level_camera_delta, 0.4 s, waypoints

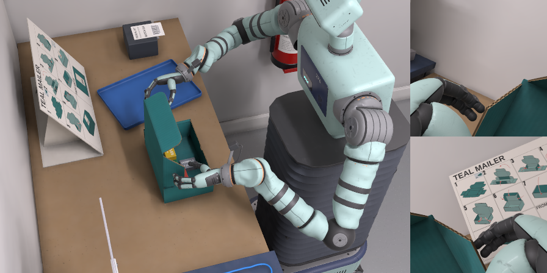R -117 1341 1262, -21 36 -91, -98 -3 21, 50, tips 12 8 104, 18 71 105, 3 71 105. L -33 1340 997, -70 36 61, 67 3 75, 50, tips 12 -8 105, 18 -70 105, 3 -70 105. Base. Camera 2307, 2 77 64, 100 -2 0

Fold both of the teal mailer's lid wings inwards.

R458502533500483500501t500500500i500499500m500500500 L484502448500517500499t500500500i500500501m501500500 B500500500
